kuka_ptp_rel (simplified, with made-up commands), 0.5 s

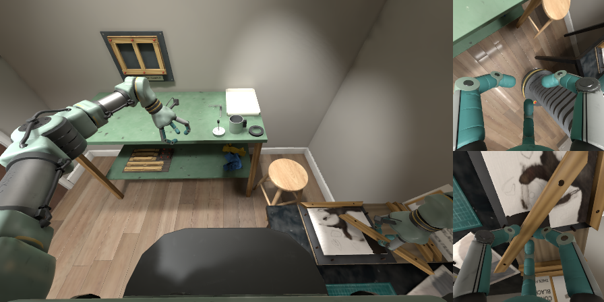R joints 62 95 -100 106 -117 62 -141, 260 -561 826, 0 -1 -100, 75 -66 0, 22, tips 0 -24 147, 12 10 146, -13 10 146. L joints 83 32 -84 57 -101 94 -96, 630 195 975, -1 -42 -91, -1 -91 42, 46, tips 0 31 133, 27 -16 133, -27 -15 133. Torso joints 415. Base. Head 0 47. Camera 105 -2 1449, 68 0 -74, -1 -100 0

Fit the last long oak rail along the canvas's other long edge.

R: PTP_REL {A1 -5.65, A2 -1.19, A3 0.14, A4 17.89, A5 -17.59, A6 2.17, A7 -9.75}
R: GRIP(6.7)
L: PTP_REL {A1 0.01, A2 -0.05, A3 -0.01, A4 -0.02, A5 -0.01, A6 0.00, A7 0.03}
L: GRIP(46.3)
